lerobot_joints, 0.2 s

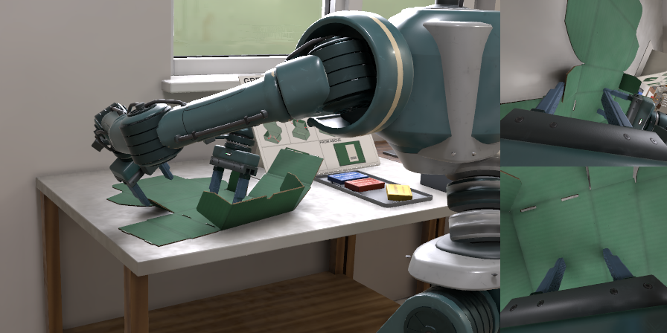R joints 71 11 -86 59 87 -68 -47, 551 2 17, -1 31 -95, 100 2 0, 70. L joints 64 33 -69 61 101 -63 18, 609 150 62, 16 -61 -78, 1 -79 62, 69. Torso joints 329. Base. Camera -580 1004 465, 70 -67 -23, -69 -73 3
{"right_j1.pos": 71.3, "right_j2.pos": 11.1, "right_j3.pos": -85.9, "right_j4.pos": 58.6, "right_j5.pos": 87.3, "right_j6.pos": -68.2, "right_j7.pos": -46.8, "right_grip.pos": 63, "left_j1.pos": 64.3, "left_j2.pos": 33.1, "left_j3.pos": -68.5, "left_j4.pos": 60.6, "left_j5.pos": 101.4, "left_j6.pos": -62.5, "left_j7.pos": 18.4, "left_grip.pos": 62, "t1.pos": 329.5, "forward.pos": 0.0, "left.pos": 0.0, "turn_left.pos": 0.0}

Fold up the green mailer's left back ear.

{"right_j1.pos": 70.4, "right_j2.pos": 10.5, "right_j3.pos": -86.2, "right_j4.pos": 57.2, "right_j5.pos": 87.1, "right_j6.pos": -67.5, "right_j7.pos": -47.6, "right_grip.pos": 63, "left_j1.pos": 62.6, "left_j2.pos": 33.4, "left_j3.pos": -65.6, "left_j4.pos": 62.1, "left_j5.pos": 104.4, "left_j6.pos": -60.6, "left_j7.pos": 17.7, "left_grip.pos": 61, "t1.pos": 328.8, "forward.pos": 0.0, "left.pos": 0.1, "turn_left.pos": 0.0}
